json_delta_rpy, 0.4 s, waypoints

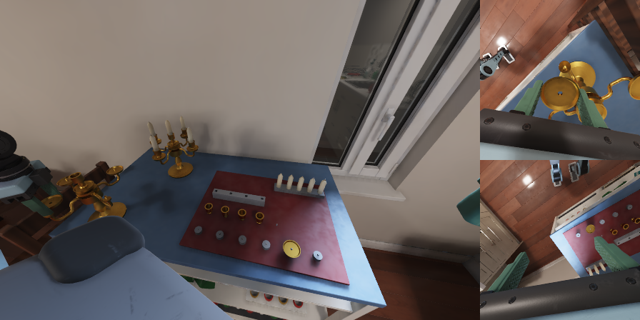R 334 -146 480, 0 0 -100, 0 100 0, 110. L 147 691 200, 3 0 -100, 60 80 2, 57. Base. Head 30 36. Camera 163 44 590, 70 40 -59, 50 -87 0

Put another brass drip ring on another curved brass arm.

{"right": {"position": {"x": 0.1, "y": -0.2, "z": -0.1}}, "left": {"position": {"x": -1.1, "y": 1.9, "z": -15.7}, "rotation": {"roll": 0.2, "pitch": 0.0, "yaw": 0.0}, "grip": 0.42}, "base": {"forward": 0.1, "left": 0.0, "turn_left": 0.0}}
